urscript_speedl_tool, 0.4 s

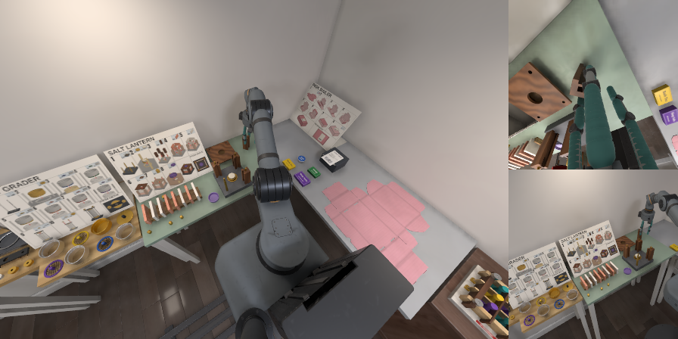R -27 755 787, -7 100 3, 78 4 62, 61. Base. Camera 840, 0 81 59, 100 0 0

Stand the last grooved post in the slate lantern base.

speedl(in_tool([-0.002, 0.000, 0.004, 0.00, 0.00, 0.00]), a=5)
rq_move(187)
set_base([0.000, 0.000, 0.000])
